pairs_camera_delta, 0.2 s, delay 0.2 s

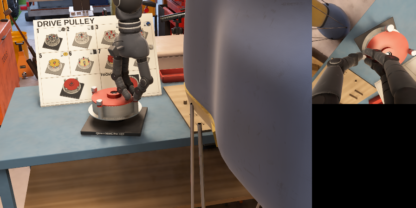R -65 -35 1075, 3 91 42, -79 -24 56, 3, tips 0 -14 177, 15 10 178, -15 12 178. Camera 534, -2 -91 -42

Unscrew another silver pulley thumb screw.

position x=+3 y=+1 z=-1 rotation rx=-1.1 ry=-26.0 rz=-12.0 grip=-2 thumb thumb_x=+0 thumb_y=+7 thumb_z=-2 index index_x=+0 index_y=-3 index_z=-1 middle middle_x=+0 middle_y=-4 middle_z=-1
